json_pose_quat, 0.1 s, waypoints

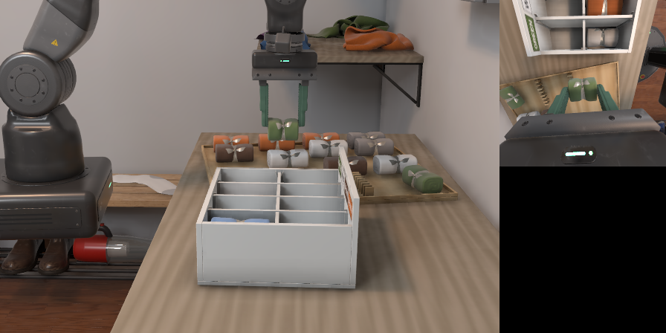R 507 -99 165, 0 0 -100, -100 6 0, 54. Base. Camera 363 -1267 419, 7 96 -28, 100 -7 0
{"arm": {"position": [0.507, -0.099, 0.165], "rotation": [0.001, -0.686, 0.727, 0.002], "gripper": 0.054}, "base": [0.000, 0.000, 0.000]}

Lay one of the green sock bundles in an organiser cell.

{"arm": {"position": [0.535, -0.187, 0.175], "rotation": [-0.001, -0.665, 0.747, 0.000], "gripper": 0.040}, "base": [0.000, 0.001, 0.000]}
